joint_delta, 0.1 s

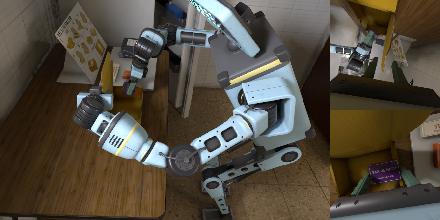R joints 119 20 -75 99 68 -98 72, 565 -47 855, 31 1 -95, 4 -100 0, 78. L joints 107 37 -47 68 125 -79 119, 646 166 974, 3 -94 -35, 100 4 0, 40. Torso joints 277. Base. Camera 447 940 1577, -4 -76 -65, -100 -2 8

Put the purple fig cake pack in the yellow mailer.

R488469477472479526509498 L500500500501498504504500 B500500500
